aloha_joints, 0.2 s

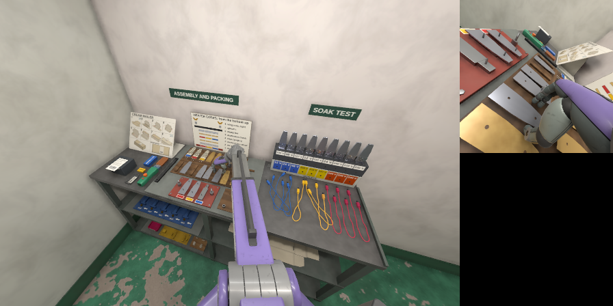R joints 40 82 183 39 -71 -80, 653 -346 837, 4 2 -100, 86 51 4, 46, tips 14 17 122, 24 77 123, 7 78 123, -8 31 78, -18 32 70. Torso joints 624. Base. Camera 21 113 1616, 59 -52 -62, -66 -75 0
[0.691, 1.433, 0.183, 0.683, -1.241, -1.389, 0.49, 0.014, 0.017, 0.122, 0.024, 0.077, 0.123, 0.007, 0.078, 0.123, -0.008, 0.031, 0.078, -0.018, 0.032, 0.070, 0.624, 0.000, 0.000, 0.000]

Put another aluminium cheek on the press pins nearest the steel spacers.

[0.685, 1.426, 0.174, 0.684, -1.232, -1.389, 0.49, 0.015, 0.017, 0.122, 0.024, 0.078, 0.123, 0.007, 0.077, 0.123, -0.008, 0.031, 0.078, -0.018, 0.032, 0.071, 0.624, 0.000, 0.000, 0.000]
